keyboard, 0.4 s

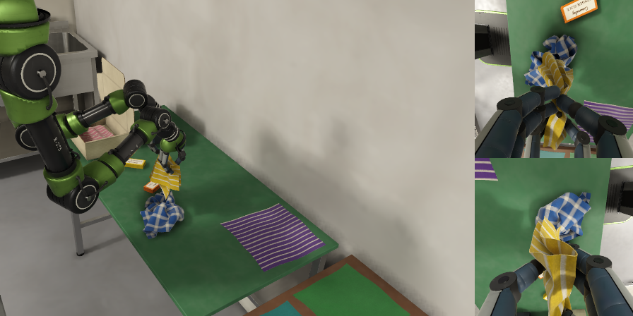R -162 840 1276, -7 99 9, -81 0 -59, 0, tips 0 -7 146, 12 4 147, -12 4 148. L -210 800 1323, 7 99 -8, 80 0 60, 0, tips 0 12 143, 12 -1 145, -12 0 146. Base. Camera 1071, 4 52 85, 100 -9 0

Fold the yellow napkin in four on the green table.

B 14 -116 -0.2
